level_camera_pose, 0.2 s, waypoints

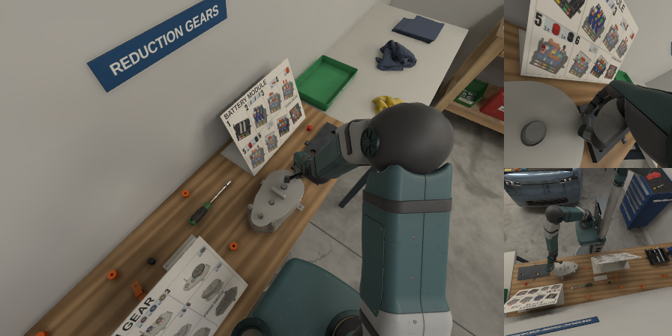R 173 768 445, 0 100 2, -4 -2 100, 0, tips 17 35 106, 19 55 109, 7 44 75. Base. Head 38 59. Camera 841, 0 86 51, 100 0 0
R543692361500600502496498600000t500500500i500500500m500500500 B500500500 E500500

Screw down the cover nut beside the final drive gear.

R543692361500600502496498600003t502498499i499505499
